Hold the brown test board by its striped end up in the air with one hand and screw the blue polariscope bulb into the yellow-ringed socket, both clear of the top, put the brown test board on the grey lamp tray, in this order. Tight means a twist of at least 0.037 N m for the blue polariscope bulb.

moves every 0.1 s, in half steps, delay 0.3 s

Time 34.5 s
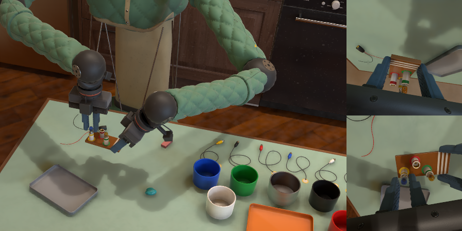C539 R460751538500600500600500498018e380704637 L479760533446582519467500406049e592743615

hold
R499496503500500500500
hold
R500496504500500500489
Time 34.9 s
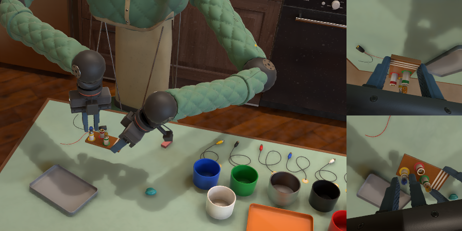C539 R460751537500600500596500528018e380705637 L479760533446582519467500406049e592742615

hold
hold
hold
R498496504500524500500
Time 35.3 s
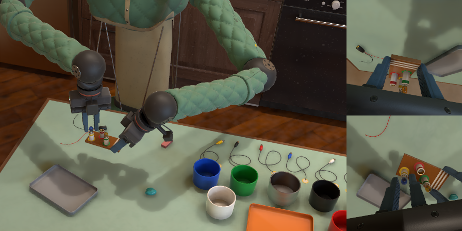C539 R460751537500600500596500528018e381705637 L479760533446582519467500406049e592742615

R498496504500566500500
R498496504500598500500
R499498503500608500500
R499498503500612500500
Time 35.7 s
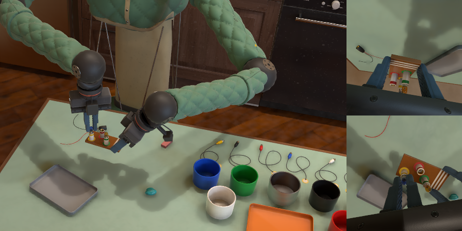C539 R460751538500600500597500523010e381705637 L479760533446582519466500406049e592742615

R499496503500612500500e522522498
R499496503500610500500
R499496503500610500500
R499496503500612500500
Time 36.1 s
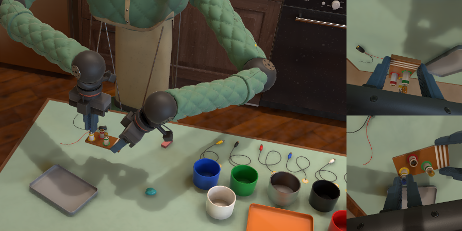C539 R460751538500600500587500451010e381706637 L479760533446582519466500406049e592742615

R498498504500614500500
R498498504500612500500
R499496503500612500500e527518494
R499496503500612500500
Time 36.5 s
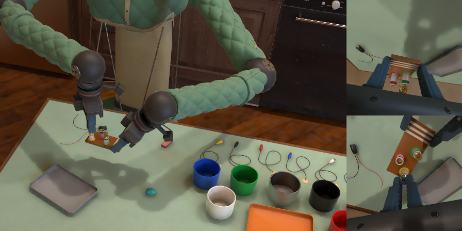C539 R460751537500600500527500404010e381708637 L479760533446582519467500406049e592743615

R499498503500612500500
R498496504498612501500
R498496504500612500500e526520495
R499496503500614500500
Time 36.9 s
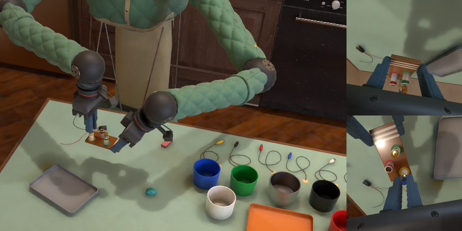C539 R460751537500600500450501413010e382711637 L479760533446582519467500406049e592742615

R499498503500612500500
R499496503500610500500
R499496503500610500500
R499496503500612500500e530520495
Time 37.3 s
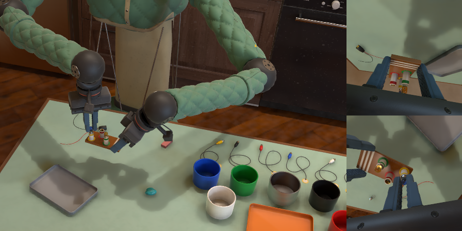C539 R460751538501600500403501476010e383714637 L479760533446582519467500406049e592743615

R500498504500612500500
R499498503500610500500
R498496504500610500500
R498496504500612500500e529522498
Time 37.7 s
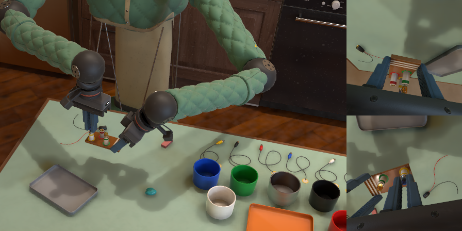C539 R460751537500600500415500552010e384717637 L479760533445582519467500406049e592743615

R499498503500612500500
R499498503500614500500
R499496503500614500500
R499496503500586500500
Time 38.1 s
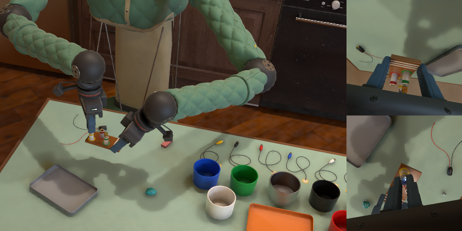C539 R460751538500600500476500597010e385721638 L479760533446582519466500406049e592743615

R499496503500546500500
hold
hold
hold
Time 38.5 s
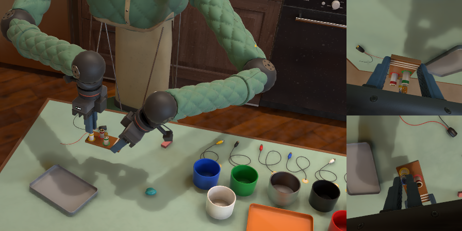C539 R460751537500600500548500588010e387725638 L479760533446582519467500406049e592743615

R499496503500500500508
hold
hold
hold
hold
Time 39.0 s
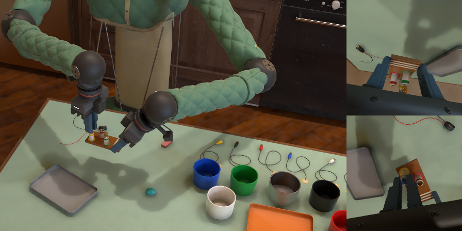C539 R460751537500600500554500584010e388725638 L479760533446582519467500406049e592743615

hold
R498496504499476498500
R498496504499432498500
R498496504500400500500e511484495
R499496503500388500500
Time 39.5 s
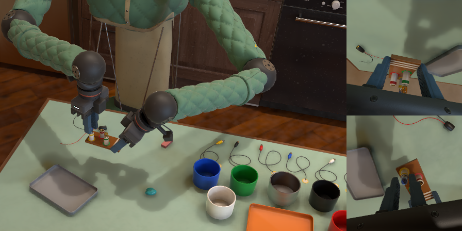C539 R460751537500600500554500584018e388725638 L479760533446582519467500406049e592743615

R502498503500386500500
R499496503498386501500
R498496504500386500500
R497496502500388500500
